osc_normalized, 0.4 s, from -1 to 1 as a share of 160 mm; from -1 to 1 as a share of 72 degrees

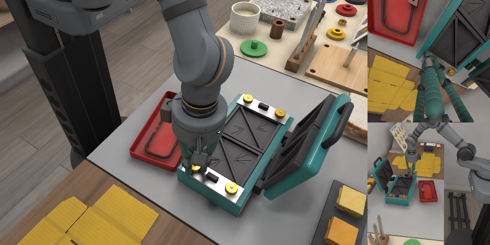R 585 -202 86, 0 0 -100, 26 97 0, 25. Base. Camera 748 -508 647, -35 54 -77, 84 55 1

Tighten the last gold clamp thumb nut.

[0.000, 0.000, 0.000, 0.000, 0.000, -0.004, 0.37, 0.000, 0.000, 0.000]
